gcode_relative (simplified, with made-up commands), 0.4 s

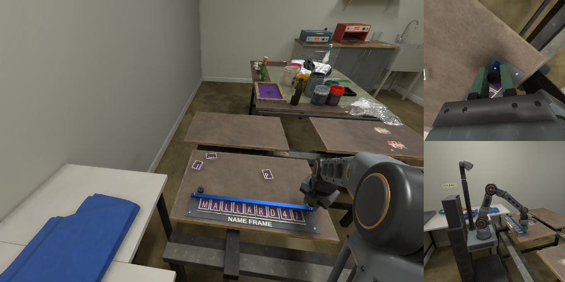R 451 -121 62, 12 -12 -99, -71 -71 -1, 24. Base. Head 9 37. Camera 26 179 628, 78 12 -61, 15 -99 0

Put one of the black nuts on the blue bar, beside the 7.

G91 G1 X0.2 Y-1.0 Z-6.4 A0.0 B0.0 C0.0 S19.7
